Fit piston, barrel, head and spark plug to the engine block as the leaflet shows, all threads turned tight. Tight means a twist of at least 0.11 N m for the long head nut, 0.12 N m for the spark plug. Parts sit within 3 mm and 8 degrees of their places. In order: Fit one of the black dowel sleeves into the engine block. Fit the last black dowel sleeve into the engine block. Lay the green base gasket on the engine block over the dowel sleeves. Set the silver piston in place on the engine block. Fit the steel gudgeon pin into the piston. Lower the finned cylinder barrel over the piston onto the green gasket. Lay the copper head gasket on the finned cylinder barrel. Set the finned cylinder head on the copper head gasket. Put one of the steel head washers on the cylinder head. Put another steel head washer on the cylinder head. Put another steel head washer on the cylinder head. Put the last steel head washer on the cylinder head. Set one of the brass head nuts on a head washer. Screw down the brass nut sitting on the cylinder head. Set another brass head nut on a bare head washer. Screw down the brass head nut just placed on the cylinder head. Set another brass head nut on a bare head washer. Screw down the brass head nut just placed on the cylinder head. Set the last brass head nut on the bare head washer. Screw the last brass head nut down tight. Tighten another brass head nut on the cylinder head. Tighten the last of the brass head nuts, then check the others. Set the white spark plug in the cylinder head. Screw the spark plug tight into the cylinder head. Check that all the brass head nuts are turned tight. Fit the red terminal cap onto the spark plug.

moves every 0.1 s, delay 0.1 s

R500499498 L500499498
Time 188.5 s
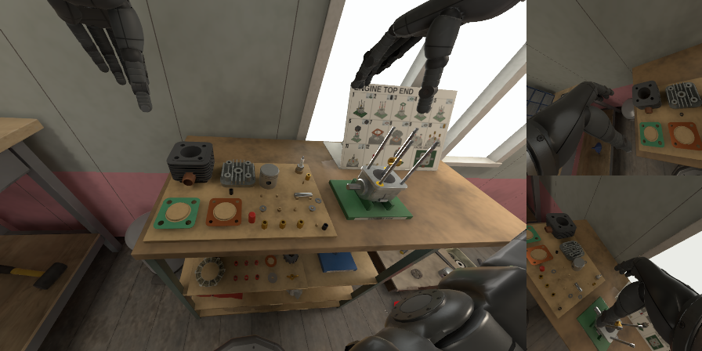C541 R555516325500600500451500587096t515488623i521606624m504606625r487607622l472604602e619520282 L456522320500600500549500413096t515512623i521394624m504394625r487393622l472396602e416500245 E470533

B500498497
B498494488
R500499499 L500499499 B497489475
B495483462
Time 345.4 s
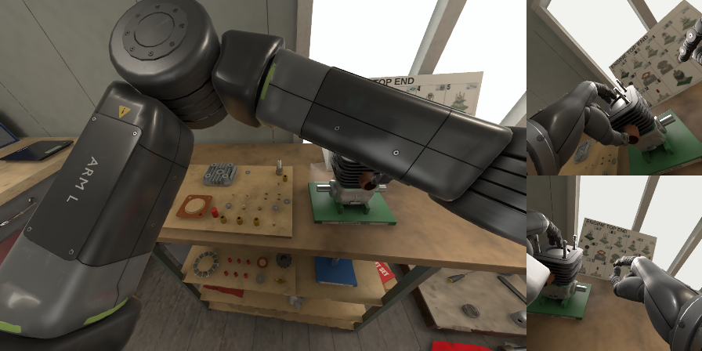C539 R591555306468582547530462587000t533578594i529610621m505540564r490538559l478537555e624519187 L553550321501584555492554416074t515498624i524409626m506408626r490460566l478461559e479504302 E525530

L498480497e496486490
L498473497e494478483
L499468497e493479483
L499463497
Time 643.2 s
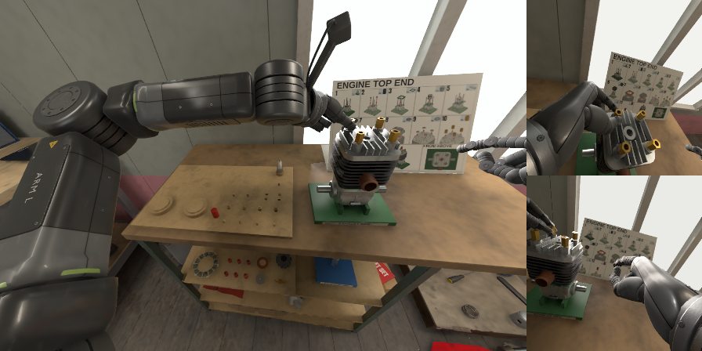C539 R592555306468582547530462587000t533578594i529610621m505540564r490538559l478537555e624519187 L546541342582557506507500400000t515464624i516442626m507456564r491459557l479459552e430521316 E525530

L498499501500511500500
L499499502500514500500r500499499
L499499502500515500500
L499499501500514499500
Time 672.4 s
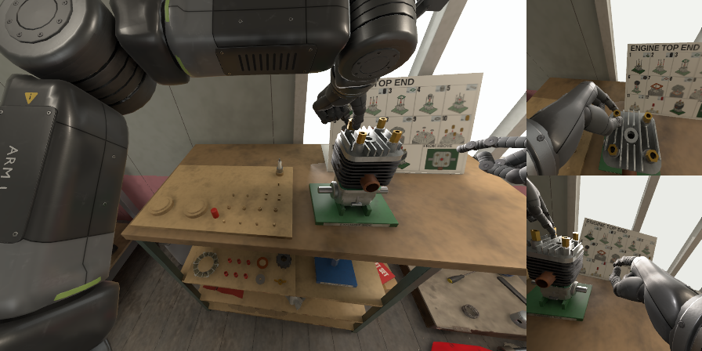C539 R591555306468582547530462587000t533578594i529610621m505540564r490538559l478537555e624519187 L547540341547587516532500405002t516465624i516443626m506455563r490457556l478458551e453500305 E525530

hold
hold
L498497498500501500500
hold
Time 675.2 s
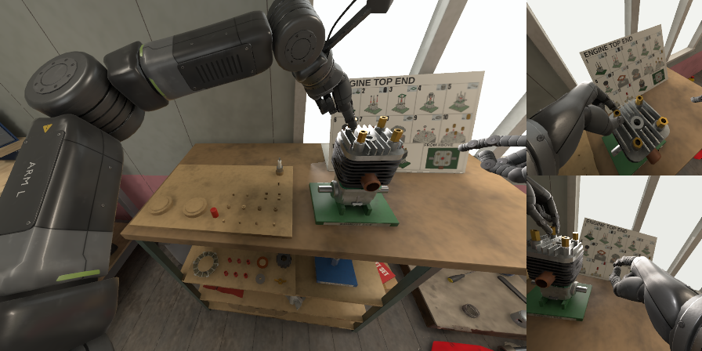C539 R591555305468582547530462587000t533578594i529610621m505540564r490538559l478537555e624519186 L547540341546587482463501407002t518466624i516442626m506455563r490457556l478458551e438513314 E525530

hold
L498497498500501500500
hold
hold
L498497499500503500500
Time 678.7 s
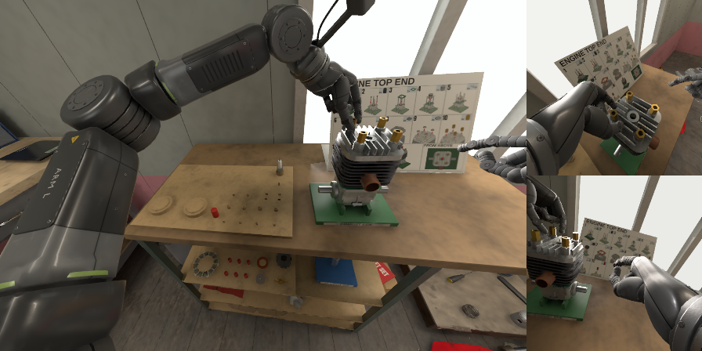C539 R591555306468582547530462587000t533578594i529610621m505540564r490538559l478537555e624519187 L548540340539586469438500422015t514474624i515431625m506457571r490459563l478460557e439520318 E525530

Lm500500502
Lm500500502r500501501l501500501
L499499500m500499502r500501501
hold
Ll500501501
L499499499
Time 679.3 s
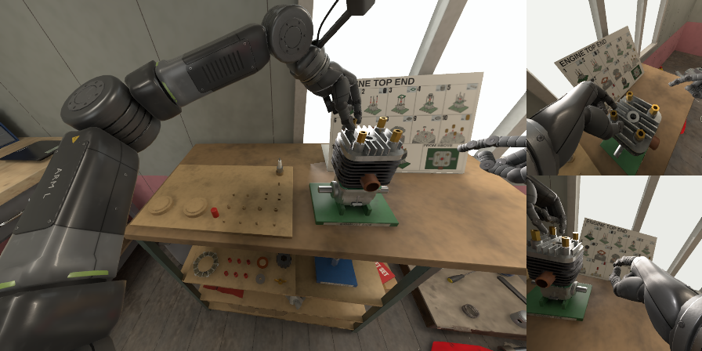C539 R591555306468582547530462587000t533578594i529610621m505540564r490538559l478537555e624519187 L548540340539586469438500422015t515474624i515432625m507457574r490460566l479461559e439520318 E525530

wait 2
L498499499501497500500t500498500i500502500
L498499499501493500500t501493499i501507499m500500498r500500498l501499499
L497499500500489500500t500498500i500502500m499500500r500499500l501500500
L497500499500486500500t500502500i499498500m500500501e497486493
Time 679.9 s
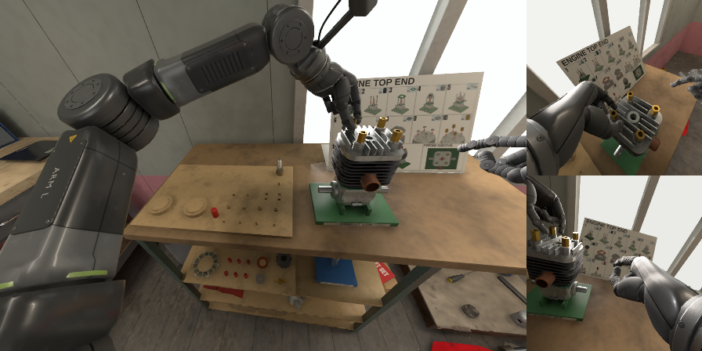C539 R591555306468582547530462587000t533578594i529610621m505540564r490538559l478537555e624519187 L548540340541587472443501418010t515471624i516436625m507456573r490460565l479461559e439518317 E525530

L497500500500484500500r500500501
L497499499500483500500i500498500
L497500499500483500500
L497499499500485500500
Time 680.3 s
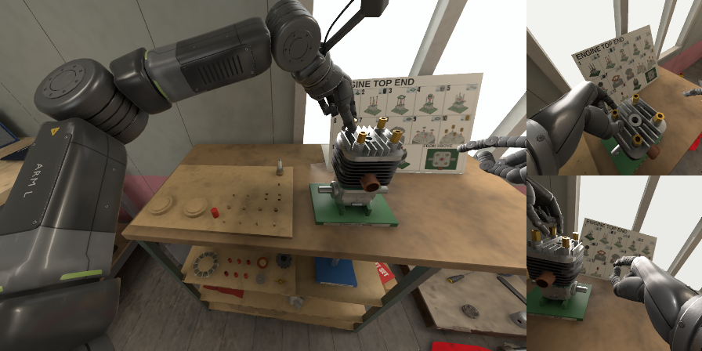C539 R591555306468582547530462587000t533578594i529610621m505540564r490538559l478537555e624519187 L548540341546587480460500409014t515474624i515433625m507456575r490460566l479461560e438514315 E525530

L497499500500489500500
L498499500500492500500
hold
L499499499500498500500
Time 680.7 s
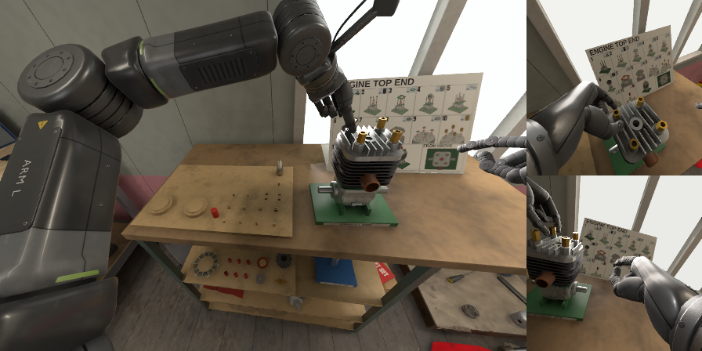C539 R591555306468582547530462587000t533578594i529610621m505540564r490538559l478537555e624519187 L547540341549587488476500403014t515474624i515432625m507456575r490460566l479461560e439510313 E525530

hold
hold
L497499499t500498500i499501500
L497499500t500496500i499504500
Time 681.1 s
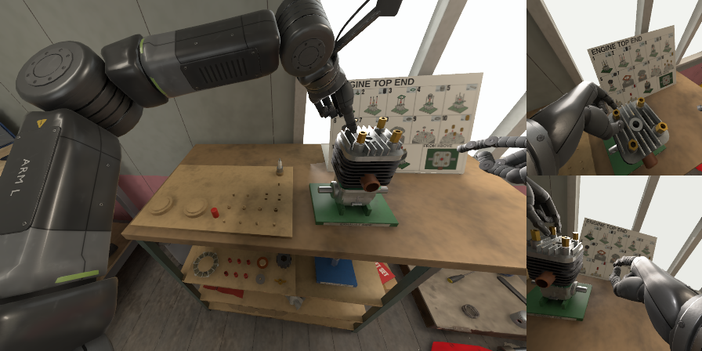C539 R591555306468582547530462587000t533578594i529610621m505540564r490538559l478537555e624519187 L547540341549587489477500403014t515474624i515433625m507456575r490460566l479461560e439510313 E525530

L497499500t500496500i500504500
Lt500496500i500504500
Lt500497500i500504500
Lt500497500i500504500
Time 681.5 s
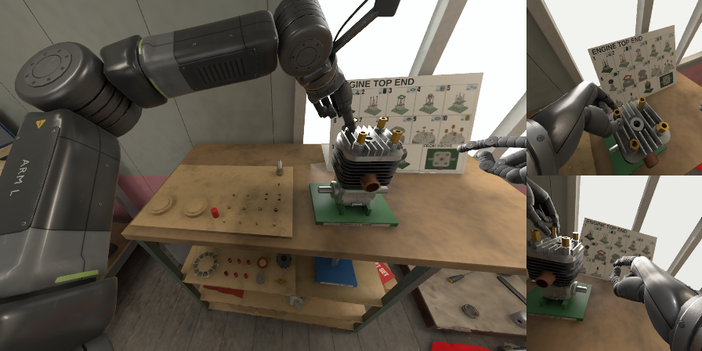C539 R591555306468582547530462587000t533578594i529610621m505540564r490538559l478537555e624519187 L547540341549587489477500403007t515469624i515437625m507456575r490460566l479461560e439510313 E525530

Lt500497500i501504500
Lt500497500i501505500
Lt500496500i500499500
Lt501494498i501507497m500500499
Lt502480492i503522491m500500497r500500497l500500498
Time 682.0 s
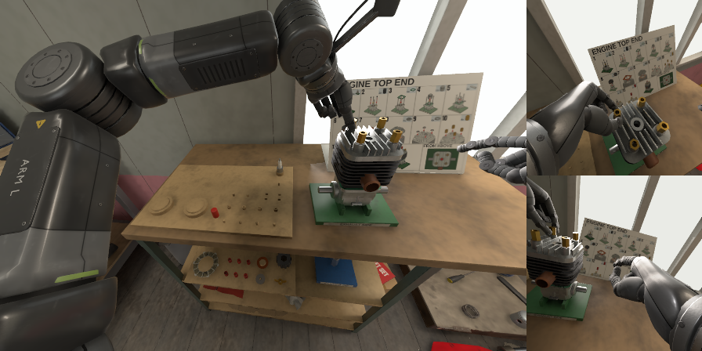C539 R591555306468582547530462587000t533578594i529610621m505540564r490538559l478537555e624519187 L547540341549587489477500403003t515466624i516440626m507456575r490460566l479461560e439510313 E525530

L499499500500502500500t504468484i507533482l500500497
L499498500500505500500t504465482i507535480m500500497r500500497l501500497
L499498500500510500500m500500497r500500497l501499497
L499499500500514500500t503466482i506531482r500500497e496508504
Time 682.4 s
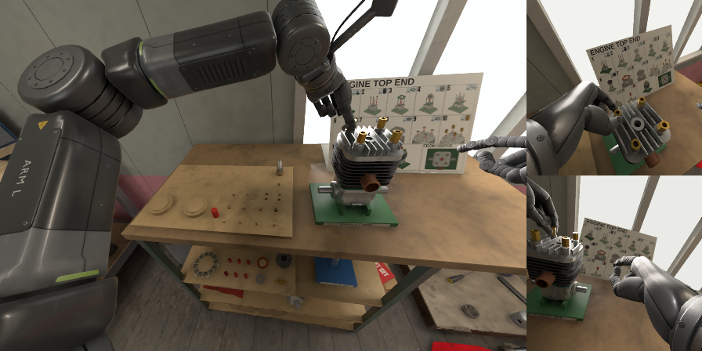C539 R591555306468582547530462587000t533578594i529610621m505540564r490538559l478537555e624519187 L547540342548587487473500404002t518466624i517444624m507455572r490460563l478461557e439511313 E525530

L499500499500516500500t502462480i507534480m499500497r500500497l500499498
L500502499500516500500t502461480m499500497r500500497l500500498
L500503498500514500500i506531482l500499498
L501504497499511500500m500500497r499499497l501499498
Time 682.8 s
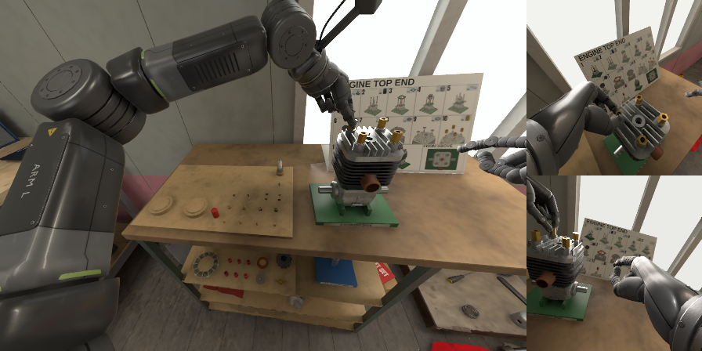C539 R592555306468582547530462587000t533578594i529610621m505540564r490538559l478537555e624519187 L547539342545586478454501411000t521464623i517447623m506453571r491460559l478460554e437515315 E525530

L501505497499507501500m500500497l501499498
Li507533480m500500497
Lt500466482m500500497r500499499l500499499
Lt499470484m500500497r500498499l500499499
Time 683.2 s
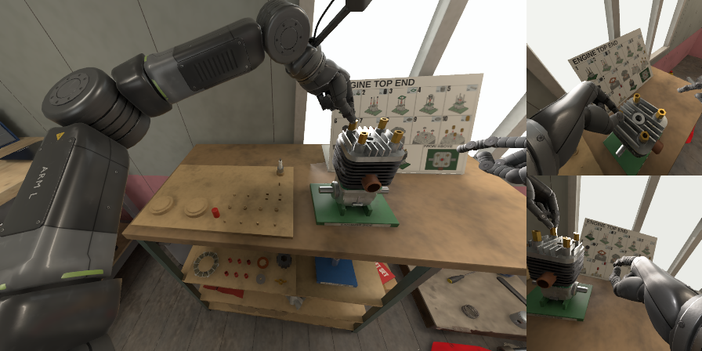C539 R592555306468582547530462587000t533578594i529610621m505540564r490538559l478537555e625519187 L546537343544586475447502415000t521459622i517447624m506453567r490459557l478459552e437517316 E525530

L505513495
L505513496t500474486i506530481m500501499
L503508497t498485493i504521488m500501501r500501502l500501501
L501503498t496504501i500501498m500502505r500502507l501501503
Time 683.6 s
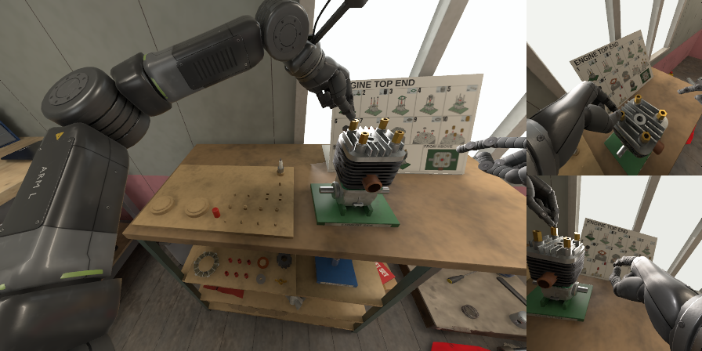C539 R592555306468582547530462587000t533578594i529610621m505540564r490538559l478537555e625519188 L546537343544586475447502415000t520454621i517447624m506454565r490458556l478458551e438517316 E525530

L500499499t495519504i498487501m500502508r500501505l501503506
L499495499500501501500t495519503i498486501r500501503l501502507
L498494499t497516502i498486502m500501504r500500502
Lt499506501i499494501r500500502
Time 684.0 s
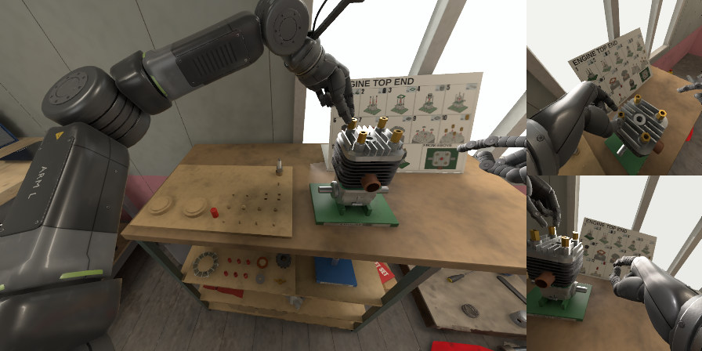C539 R591555306468582547530462587000t533578594i529610621m505540564r490538559l478537555e624519187 L545536342542587473447500416011t515471624i515435625m507456573r490460562l479461558e437517316 E525530

L497498499t500502500i500498500m500500501r500500502
Lr500500502
Lr500500502
L499499500r500500502
hold
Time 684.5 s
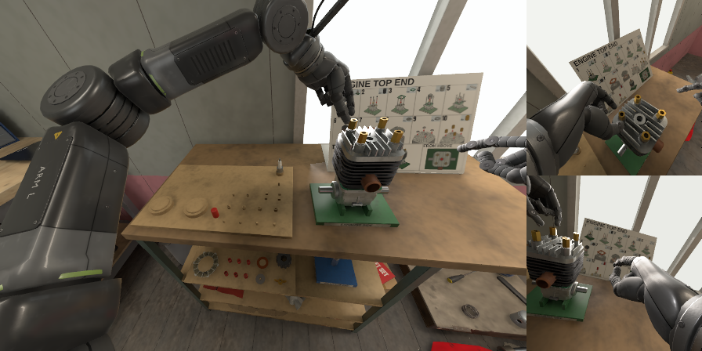C539 R591555306468582547530462587000t533578594i529610621m505540564r490538559l478537555e624519187 L545536343542587474446500416016t515475624i515432625m507456574r490460566l479461559e437517316 E525530

hold
hold
L500500498500495500500t500498500i500502500
L501501497500490500500t501489498i501510498m500500498r500500498l500499499
L502502496500484500500t500497500i500503500m499500500r500501500l500499500
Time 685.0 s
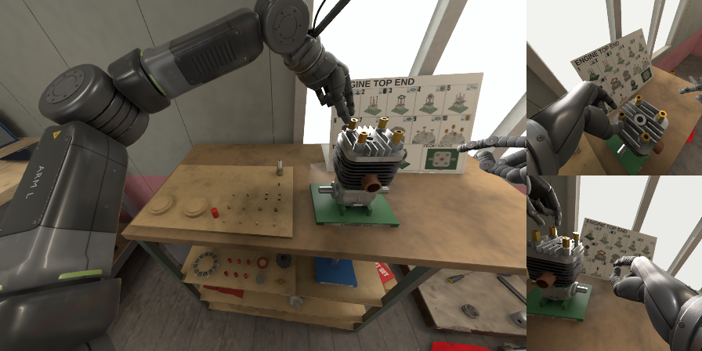C539 R591555306468582547530462587000t533578594i529610621m505540564r490538559l478537555e624519187 L545536342543587475450500413014t515474624i515433625m507456574r490460566l479461559e437516315 E525530

L502502495500480500500t501489497i502510497m500500498r500500498l500500499e505481490
L503502495500479500500t499505501i499495501m500500501r500500501l500500501e508479489
L503503495500481500500e510482490
L502507497500486500500
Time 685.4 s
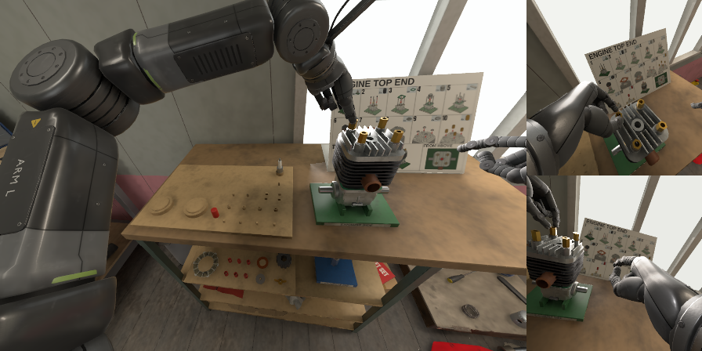C539 R591555306468582547530462587000t533578594i529610621m505540564r490538559l478537555e624519187 L547537341549587489477500403010t515470624i515435625m506456573r490460566l478461559e440508311 E525530

L500510498500492500500
L499507499
hold
hold
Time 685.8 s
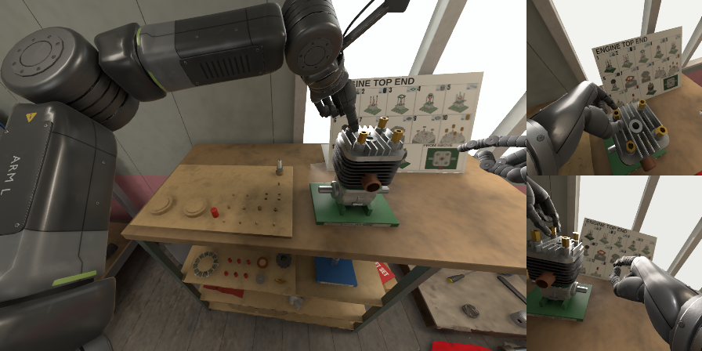C539 R591555306468582547530462587000t533578594i529610621m505540564r490538559l478537555e624519187 L547540341549587492484500401013t515473624i515433625m506456574r490460566l478461560e441507311 E525530

hold
L498499500t500497500i500502500
Lt500495500i500504500
Lt500495500i500504500
L498499500t500496500i500505500
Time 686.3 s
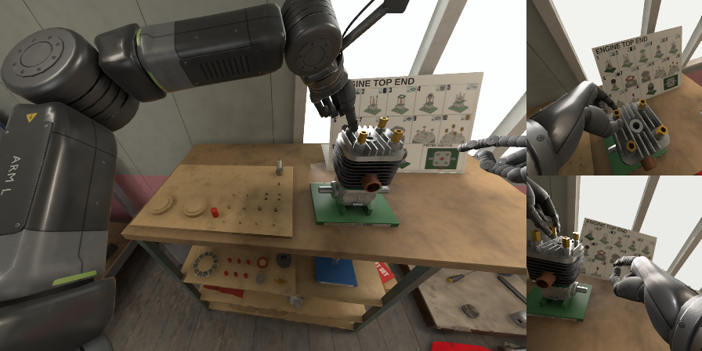C539 R591555306468582547530462587000t533578594i529610621m505540564r490538559l478537555e624519187 L547540341549587492484500401009t515470624i515436625m506456574r490460566l478461560e440507311 E525530

Lt500496500i500505500
Lt500496500i500505500
Lt500501500i500505500
Lt501495498i501506498
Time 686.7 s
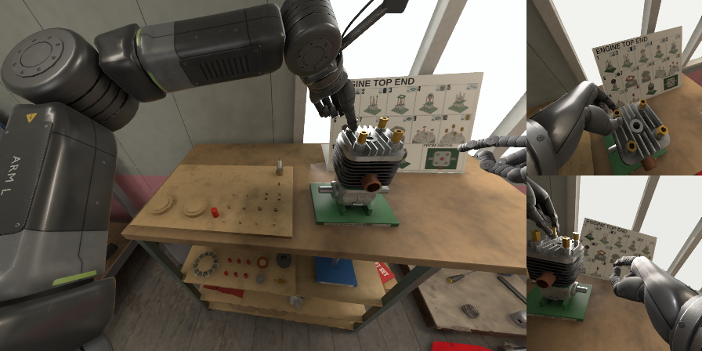C539 R591555306468582547530462587000t533578594i529610621m505540564r490538559l478537555e624519187 L547540341549587492484500401004t515467625i515440626m506456574r490460566l478461560e440507311 E525530

Lt502484495i503515494m500500498r500500498l501500498
Lt503474490i505523489m500500497r500500497
Lt503472488i504525488m500500497r500500497l501500497
Li505525488m500500497r500500497
Lm500500497r500500497l500500498
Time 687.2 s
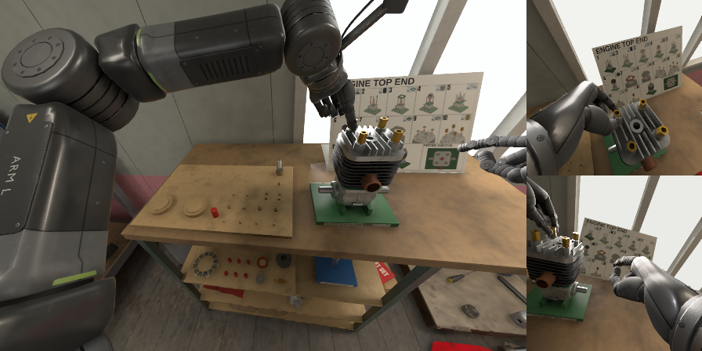C539 R591555306468582547530462587000t533578594i529610621m505540564r490538559l478537555e624519187 L547540341549587492484500401001t515465624i516442625m506456571r490460563l479460557e440507311 E525530

Lm500500497r500500497l500500498
Lm500500497r500500497l500500498
L498499500500502500500
L498499500500506500500t504473489m500500497r500499497l500499498
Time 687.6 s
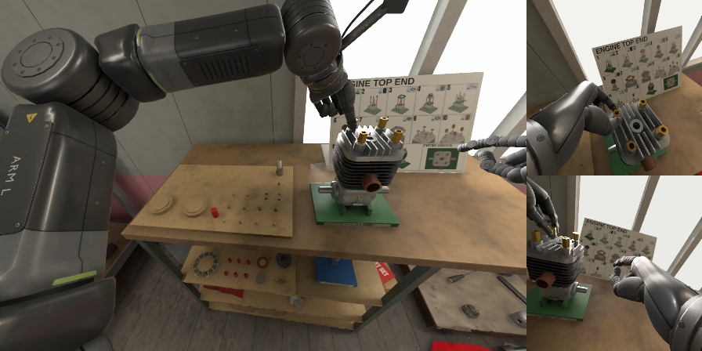C539 R591555306468582547530462587000t533578594i529610621m505540564r490538559l478537555e624519187 L547540341549587492484500401001t514465624i516442625m507456568r490460560l479460555e440507311 E525530

L499499501500511500500
L499499501500517499500m500500497l500499498
L499499501500520499500
L499498501500520499500m500499498r499499499l500499499
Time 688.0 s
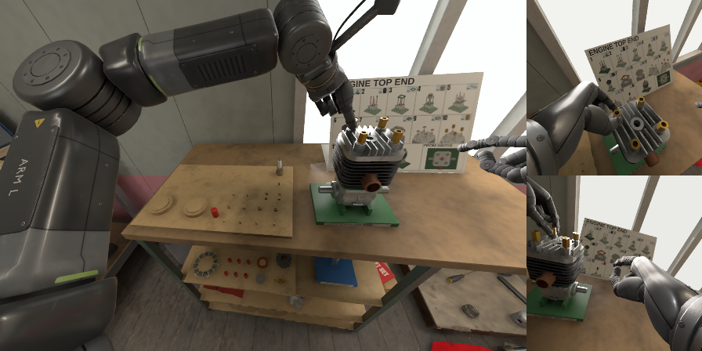C539 R591555306468582547530462587000t533578594i529610621m505540564r490538559l478537555e624519187 L547540341547587485470500405001t516465624i516442625m507456564r490459557l478459552e439511313 E525530

L500498501500517500500
L500498500500513500500
L500498499500508500500t500472488r500498499l500500499e501504502
hold
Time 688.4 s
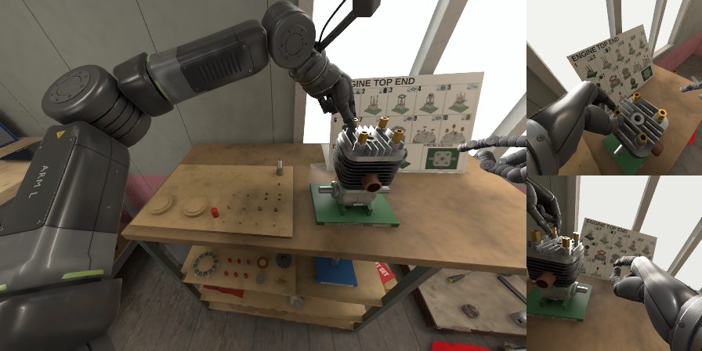C539 R591555305468582547530462587000t533578594i529610621m505540564r490538559l478537555e624519187 L547540341543587475449500414002t519465624i516443625m507455563r490458556l478458551e438517316 E525530

hold
Lt498472487
hold
L499498498500502500500
L500498499500505500500
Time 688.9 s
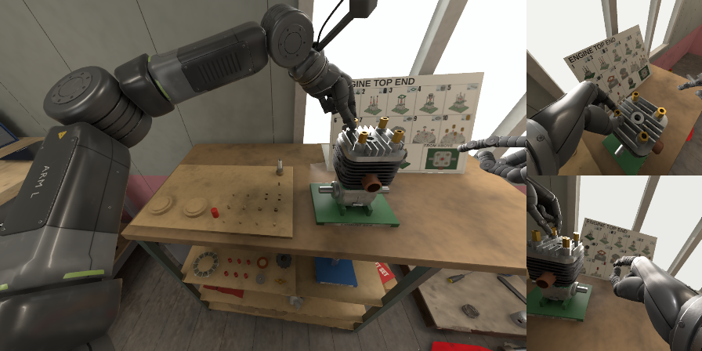C539 R591555305468582547530462587000t533578594i529610621m505540564r490538559l478537555e624519187 L547540341542587473446500416001t519465624i516443625m507455563r490457556l478458551e438517316 E525530

L500498499500509500500t497473488
L500498499500510500500
L500498499500510499500
L500498499
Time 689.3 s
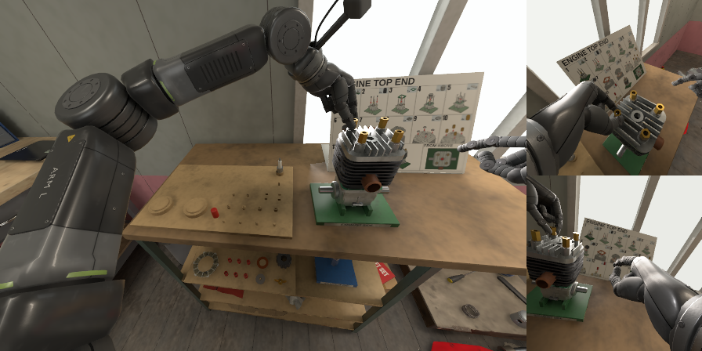C539 R591555305468582547530462587000t533578594i529610621m505540564r490538559l478537555e624519187 L547540341539587469438500422002t519465624i516443625m507455563r490457556l478458551e439519317 E525530

L499498499500503500500
hold
Lt496473488i505526488
hold
